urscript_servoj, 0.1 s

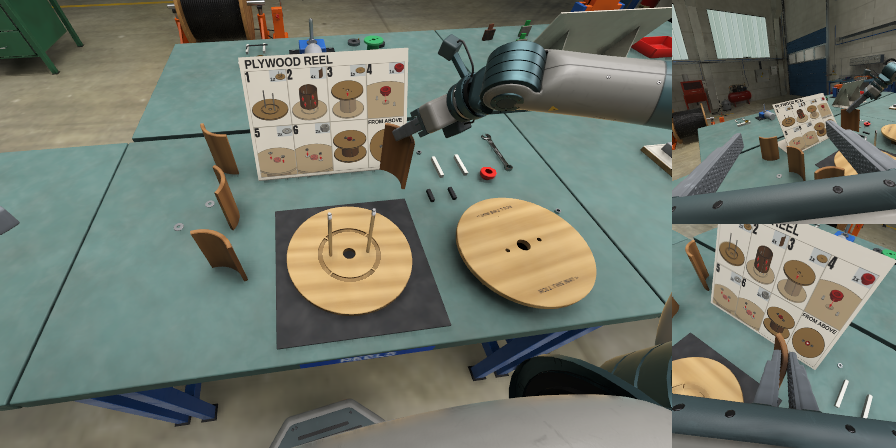R joints 93 69 -94 127 -120 57 47, 629 -306 1056, 64 22 -74, 33 -94 1, 11. L joints 8 31 46 143 -85 80 -6, 452 323 1200, 75 -65 -7, -65 -76 5, 128. Torso joints 732. Base. Camera 126 -20 1450, 59 -16 -79, -26 -97 0
servoj([1.6229, 1.2078, -1.6341, 2.2127, -2.0941, 0.9927, 0.8270]) # right
rq_move(233) # right
servoj([0.1462, 0.5444, 0.8102, 2.5041, -1.4872, 1.3994, -0.0981]) # left
rq_move(0) # left
set_torso([0.732])
set_base([0.000, 0.000, 0.0000])

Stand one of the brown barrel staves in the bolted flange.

servoj([1.6199, 1.2104, -1.6393, 2.2086, -1.9459, 0.8814, 0.5593]) # right
rq_move(254) # right
servoj([0.1464, 0.5447, 0.8099, 2.5042, -1.4875, 1.3995, -0.0970]) # left
set_base([0.000, 0.000, 0.0002])
